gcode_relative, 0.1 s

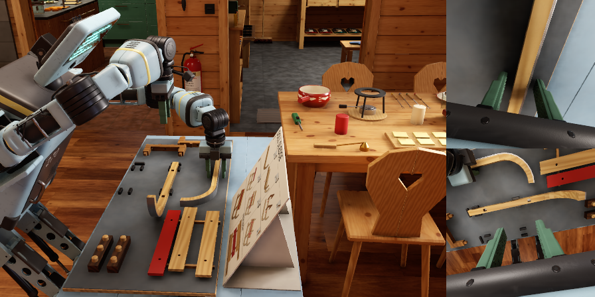R 495 -58 298, 0 0 -100, 0 -100 0, 46. L 636 77 27, 0 0 -100, 100 -1 0, 42. Base. Camera 746 -1314 777, -5 91 -42, 100 5 -1

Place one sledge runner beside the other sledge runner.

T2 G91 G1 X0.0 Y0.1 Z-0.4 A0.0 B0.0 C0.0 S1.9
